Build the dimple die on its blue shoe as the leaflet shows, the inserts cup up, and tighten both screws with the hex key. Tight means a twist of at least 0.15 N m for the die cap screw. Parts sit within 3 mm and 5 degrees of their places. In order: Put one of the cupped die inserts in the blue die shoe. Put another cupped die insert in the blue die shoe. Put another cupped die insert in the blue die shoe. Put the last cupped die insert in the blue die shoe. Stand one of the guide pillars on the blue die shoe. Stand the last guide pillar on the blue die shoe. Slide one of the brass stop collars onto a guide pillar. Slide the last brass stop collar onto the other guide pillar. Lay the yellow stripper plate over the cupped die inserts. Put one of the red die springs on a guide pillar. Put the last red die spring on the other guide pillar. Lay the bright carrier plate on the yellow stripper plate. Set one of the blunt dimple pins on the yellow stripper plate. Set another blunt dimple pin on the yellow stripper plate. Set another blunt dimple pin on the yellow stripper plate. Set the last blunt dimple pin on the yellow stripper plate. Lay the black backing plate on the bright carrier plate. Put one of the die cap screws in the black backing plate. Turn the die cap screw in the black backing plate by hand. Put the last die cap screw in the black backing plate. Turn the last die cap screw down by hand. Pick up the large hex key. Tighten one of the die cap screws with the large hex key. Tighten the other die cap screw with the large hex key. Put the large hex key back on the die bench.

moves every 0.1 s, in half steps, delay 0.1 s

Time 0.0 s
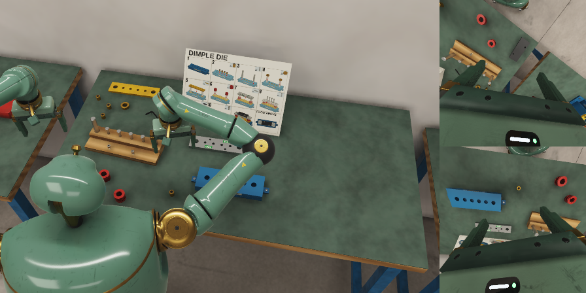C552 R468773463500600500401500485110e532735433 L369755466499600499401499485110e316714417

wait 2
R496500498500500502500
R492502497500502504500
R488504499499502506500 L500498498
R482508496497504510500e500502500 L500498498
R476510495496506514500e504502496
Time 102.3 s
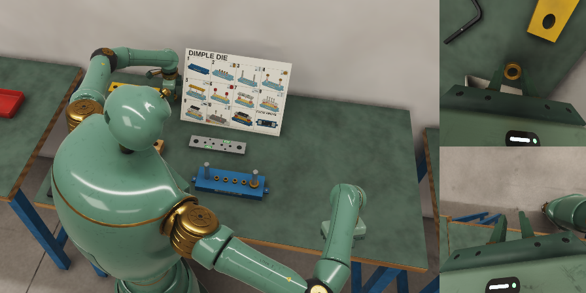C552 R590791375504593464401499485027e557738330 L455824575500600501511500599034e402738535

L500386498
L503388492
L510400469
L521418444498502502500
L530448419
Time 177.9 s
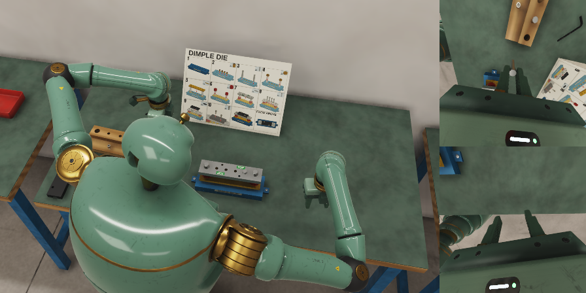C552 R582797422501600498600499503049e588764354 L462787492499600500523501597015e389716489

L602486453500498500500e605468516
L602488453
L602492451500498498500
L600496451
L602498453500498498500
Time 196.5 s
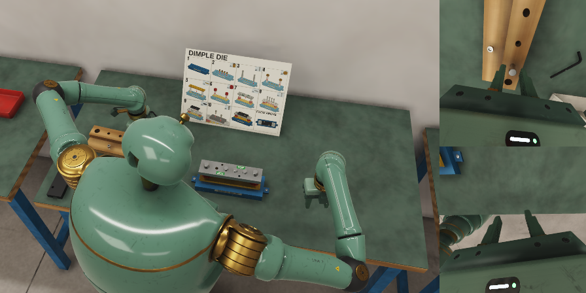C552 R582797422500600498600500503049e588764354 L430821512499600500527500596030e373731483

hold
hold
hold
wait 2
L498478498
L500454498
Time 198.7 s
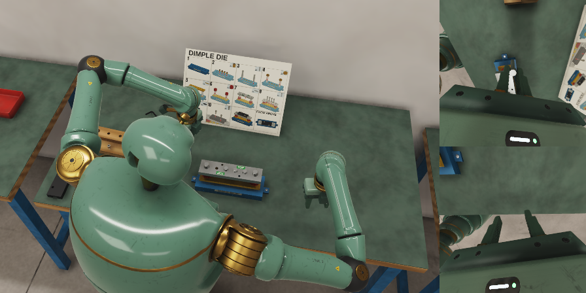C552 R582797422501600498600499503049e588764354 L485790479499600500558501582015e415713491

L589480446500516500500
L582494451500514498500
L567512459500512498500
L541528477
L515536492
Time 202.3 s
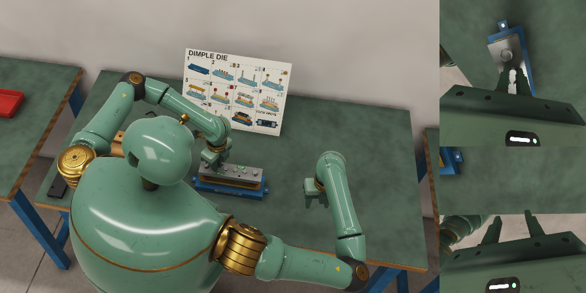C552 R582797422500600498600500503049e588764354 L502811469499600500565500576015e438727489

hold
L500500500500500500510
hold
hold
L498498498
hold
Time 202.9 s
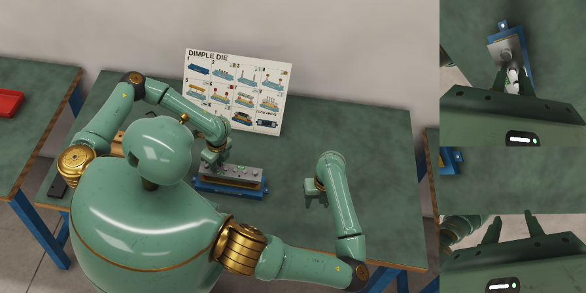C552 R582797422500600498600500503049e588764354 L502811469499600500565500576025e438727489

hold
hold
L496468502500502500500
L484442502500504500540
L449450508500510498540
L412478514500518500534e413476518
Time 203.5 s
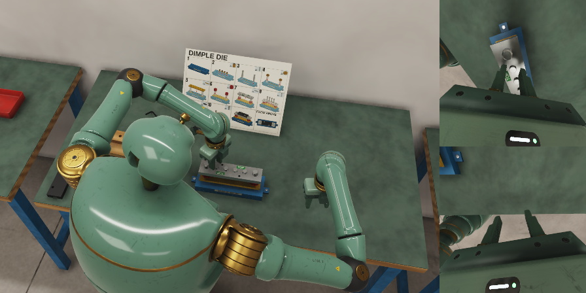C552 R582797422500600498600500503049e588764354 L499803469500600501567500574057e432722490

L391500520500522500500
L387510521498524502500
L387516519498524502500
L387516517500522502500
L386516513500522502500
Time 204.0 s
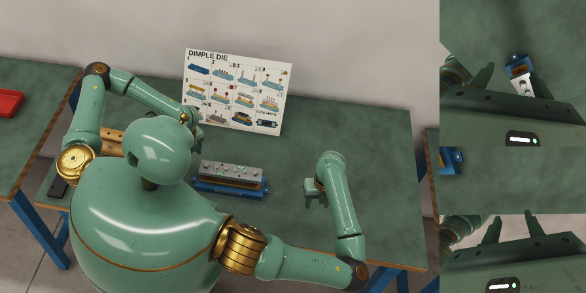C552 R582797422500600498600500503049e588764354 L469804475500600500582500558076e402723493

L386516511500524502500
L387518505500524502500
L385520499500522502500
L386520493500522500500
L387522487502524500500
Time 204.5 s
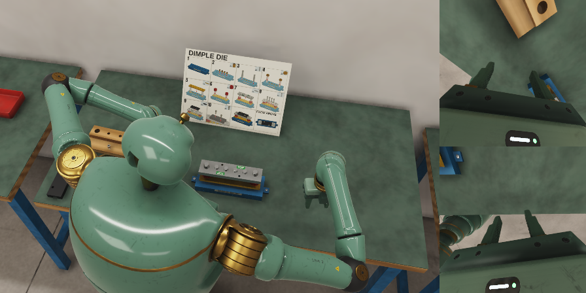C552 R582797422500600498600500503049e588764354 L442808477500600499591500541076e370729482

L387522487502524502500
L389522487500522502500
L389524489500522502500
L386524493500522502500
L388524495500522502500
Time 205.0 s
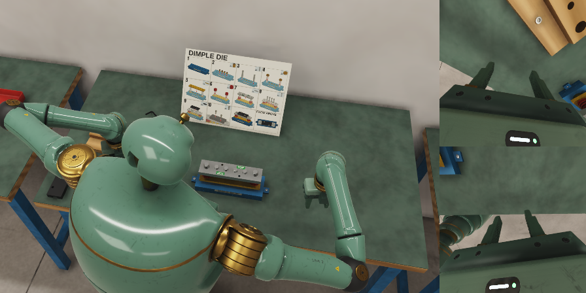C552 R582797422500600498600500503049e588764354 L410815474501600500598500519076e344734455

L388524495500524502500
L388524495502524502500
L388522493502522502500e472498396
L388522491500522502500e481502403
L390522491500524500500e488500412
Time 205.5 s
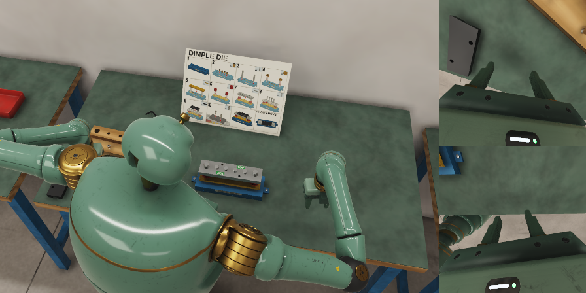C552 R582797422500600498600500503049e588764354 L383820473500600500600500500076e334735426

L394520490500522500500e494498427
L402516491500520502500e497500439
L421512491502516502500
L444510494502512500500
L472506497
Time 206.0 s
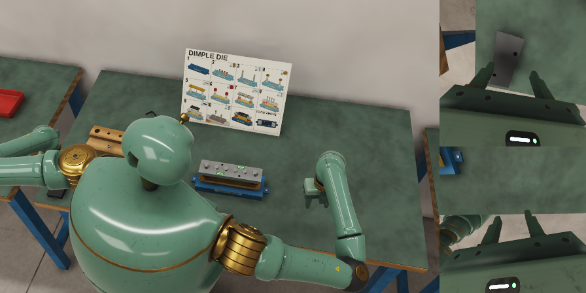C552 R582797422501600498600500503049e588764354 L359825471500600500599500483076e333735412

L492500499500502502500
hold
hold
L500500500
hold
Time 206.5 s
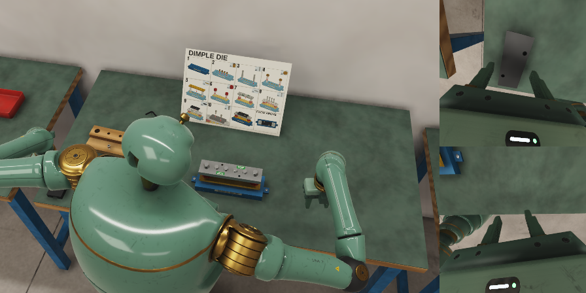C552 R582797422501600498600500503049e588764354 L357825471500600500598500481076e333735412

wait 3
L500516500
L500532500e501516512
L500534500
L500528498
L500524498
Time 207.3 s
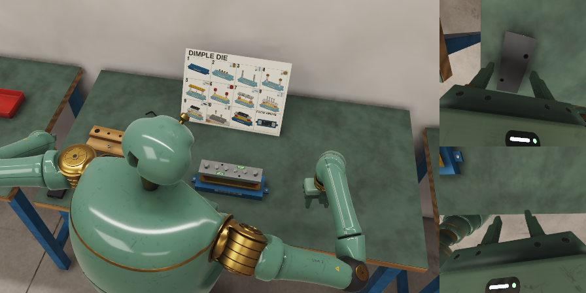C552 R582797422501600498600500503049e588764354 L356832471500600500598500481076e333737414

L500520500
L500512500
hold
hold
L500498500500500498460
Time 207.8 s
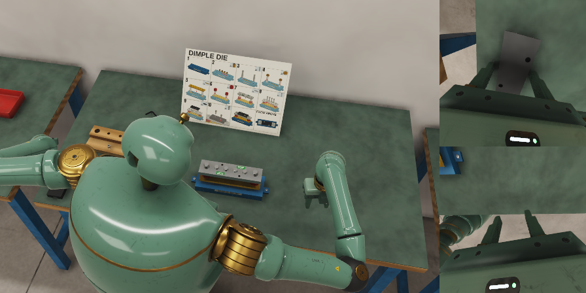C552 R582797422500600498600500503049e588764354 L357835470499600500598500481076e333738416

L500498500500500498460
L500500500500500500460
L500500500500500500490
L500500500500500500490
L500500500500500500490
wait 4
L508470501500498500500e501496488
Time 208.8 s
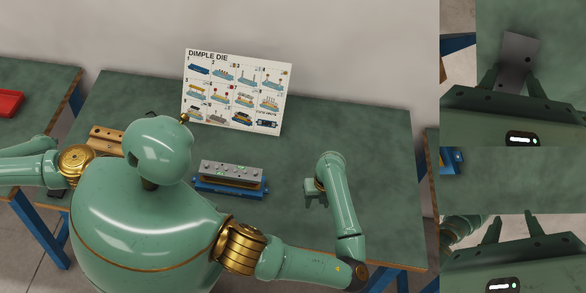C552 R582797422500600498600500503049e588764354 L357835471500600500598500481056e333738416

L520442504500494500500e500484486
L549432512500486500500e499482506
L579440517500478500500e500486534
L598442525500474500500e500486554
L602448526500472500500e504492569
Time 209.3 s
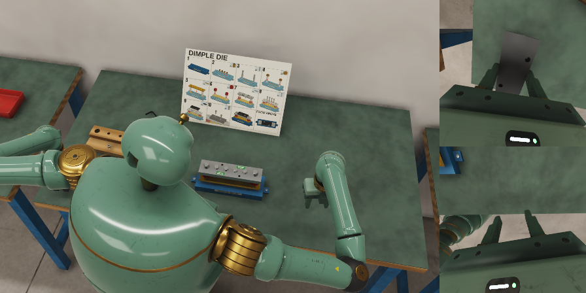C552 R582797422501600498600499503049e588764354 L369822473500600500600500493056e333734420

L604454524500470500500e510494584
L604458522500470500500e518500591
L604458522500470498500
L604460520500472498500
L605462518500472500500
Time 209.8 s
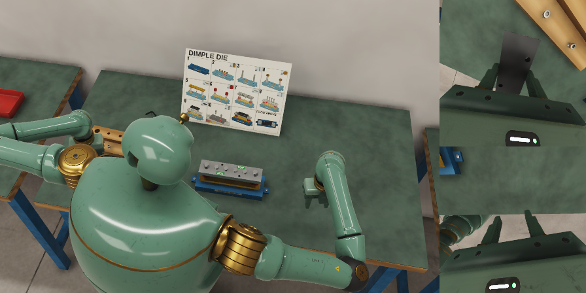C552 R582797422501600498600499503049e588764354 L398811480500600499597500523056e339734444

L605464518500470500500
L607468518502470500500
L606470520502470498500
L606474520500470498500e586486594
L607478518500470498500e595482587
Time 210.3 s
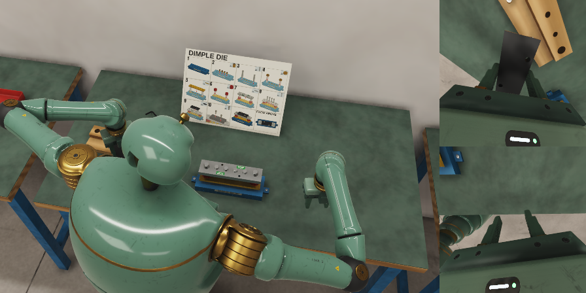C552 R582797422501600498600499503049e588764354 L424805484499600500588501547056e357732472

L607480518500472500500e598482578
L609482517500472500500e603484568
L609484513500470498500e606486557
L610486507502470498500e609486547
L610486503502470498500e608486539
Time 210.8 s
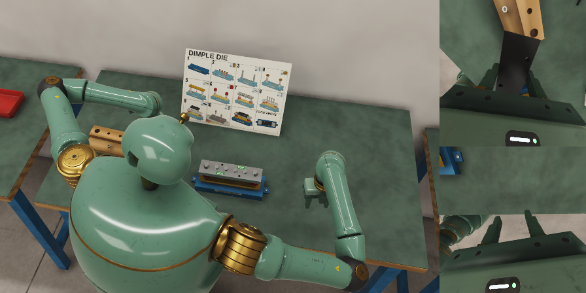C552 R582797422501600498600499503049e588763354 L455802488499600500571501571056e385728489

L609488499500470498500e609484529
L607488494500470500500
L610488491502470498500
L609492484500470498500
L609492484500470498500
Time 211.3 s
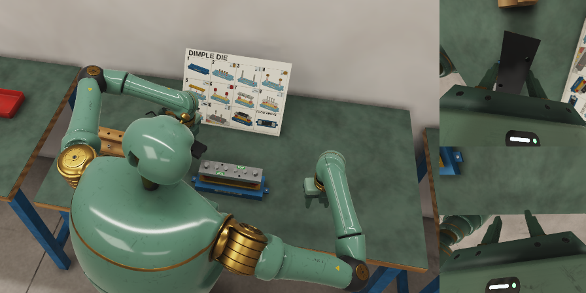C552 R582797422501600498600499503049e588764354 L484801485499600500549501587056e415725493

L609492484500470498500
L607492482502470498500
L603492482502472498500
L592494485500474498500
L565504491500482498500
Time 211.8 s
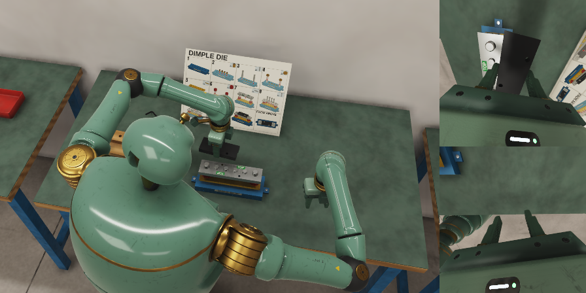C552 R582797422501600498600500503049e588764354 L512801480499600500525501597056e442726487

L539512496500488498500
L516510502
hold
hold
hold
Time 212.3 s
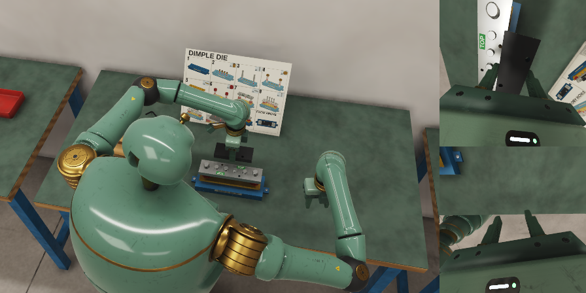C552 R582797422500600498600500503049e588764354 L518803479499600500519500598056e448728485

hold
hold
hold
L496492500
hold
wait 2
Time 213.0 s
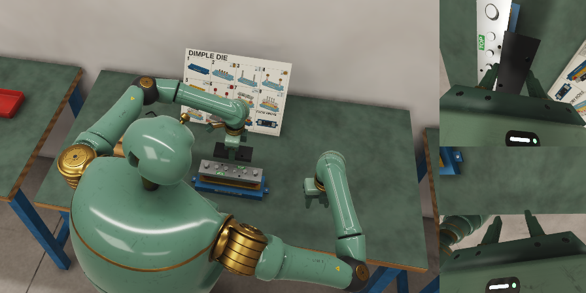C552 R582797422500600498600500503049e588764354 L517803480499600500519500598056e447728485

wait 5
L495496475
L491498455
L489498442
L489498442500500502500
L491504457
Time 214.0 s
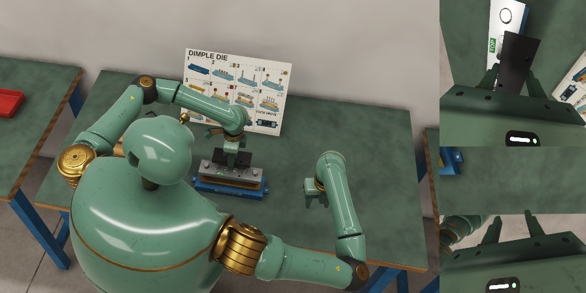C552 R582797422500600498600500503049e588764354 L515804469499600500519500598056e447726485

L495510473
L497512488
L498510496
L500508500
L498506498
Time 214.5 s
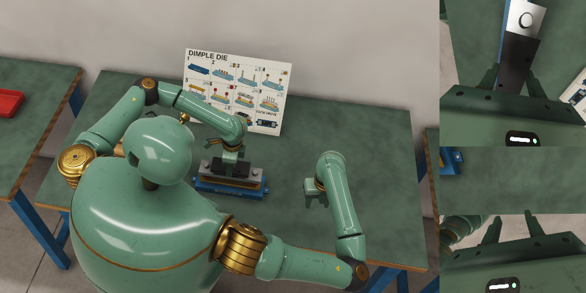C552 R582797422500600498600500503049e588764354 L514808466499600500519501598056e449729484

L498502498
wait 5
L500492498
hold
hold
L498494498
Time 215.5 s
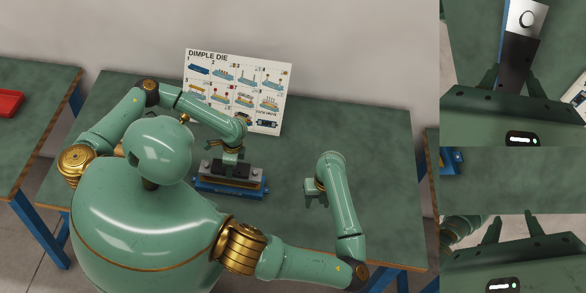C552 R582797422500600498600500503049e588764354 L514809466499600500519500598056e449729484

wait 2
L498498498
L500500498
hold
L498496498
L498496500
hold
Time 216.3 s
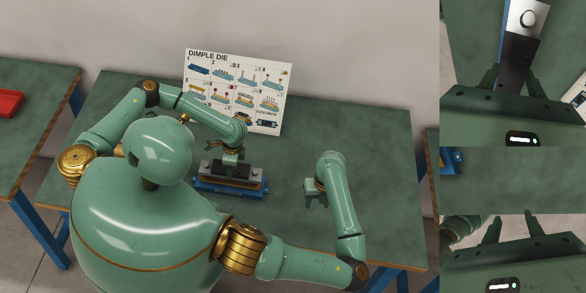C552 R582797422500600498600500503049e588764354 L515810466499600500519500598056e449730484

L498502500500500500510
L498500498500500500509
hold
L500498500
hold
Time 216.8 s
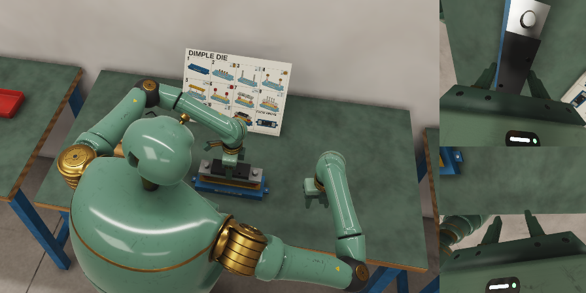C552 R582797422500600498600500503049e588764354 L515810466499600500519500598065e449730484

hold
hold
L496470500
L490444503500496500462
L460448514500486500500e460452515
L427470524500474500500e433456524
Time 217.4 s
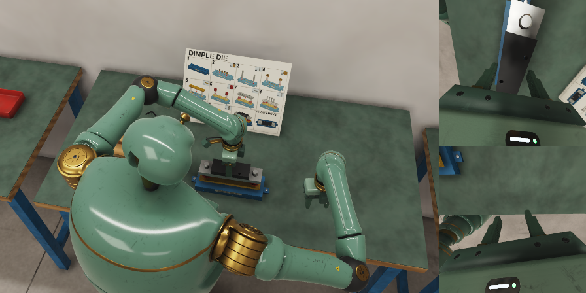C552 R582797422500600498600500503049e588764354 L511802467499600500515500599027e445723486

L406494529500466500500
L400512533500464500500
L398520532500464502500
L398520532498464502500
L398518532500464500500
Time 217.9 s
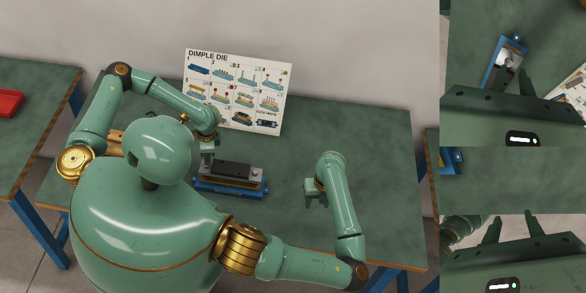C552 R582797422500600498600500503049e588764354 L486804476499600500484500599027e421720492

L397518534500464500500
L398520532500464502500
L400520533500464502500
L400520533500464502500
L400518533500464500500
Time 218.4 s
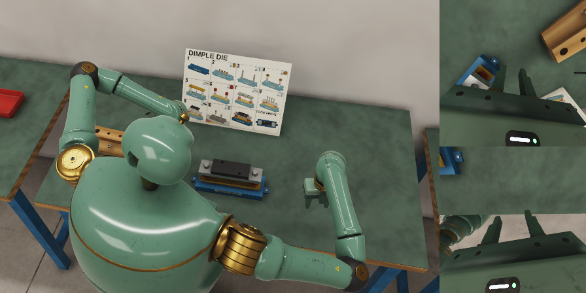C552 R582797422500600498600500503049e588764354 L462808484499600500455500589027e394722491

L400518533500464500500e395530468
L399518535500464502500e400532462
L398520532500464502500
L400520533500464502500e411528449
L400518533502464502500
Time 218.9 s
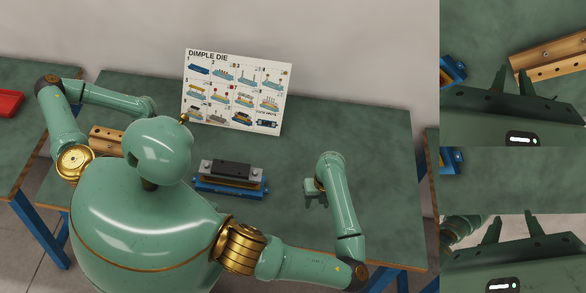C552 R582797422500600498600500503049e588764354 L436813493500600499428501570027e368729480

L400518533502464502500
L400518533500464500500
L402518533500464500500
L406518531502466500500
L414516528502470502500
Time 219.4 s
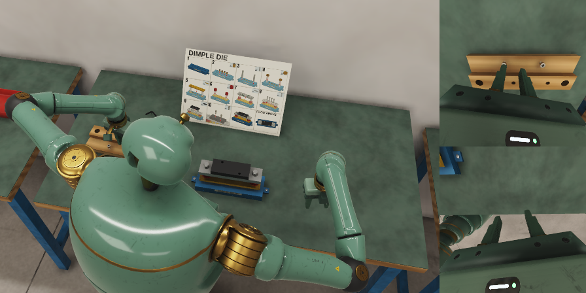C552 R582797422500600498600500503049e588764354 L407819503500600499408500540027e352733467

L433512522500476502500
L454508517500484500500
L477504509500492500500
hold
hold
